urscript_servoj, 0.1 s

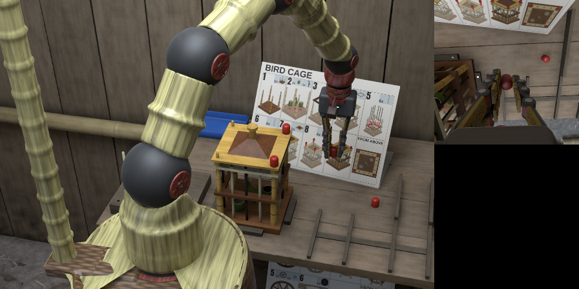R joints 27 36 27 76 0 41 -23, 614 -297 180, -1 0 -100, -7 -100 0, 19. Torso joints 372. Base. Camera -889 -359 1261, 79 20 -58, 22 -97 -4
servoj([0.4725, 0.6313, 0.4760, 1.3231, -0.0005, 0.7182, -0.4070])
rq_move(218)
set_torso([0.372])
set_base([0.000, 0.000, 0.0000])

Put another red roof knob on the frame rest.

servoj([0.5116, 0.7215, 0.4833, 1.2616, 0.0052, 0.6728, -0.4501])
rq_move(255)
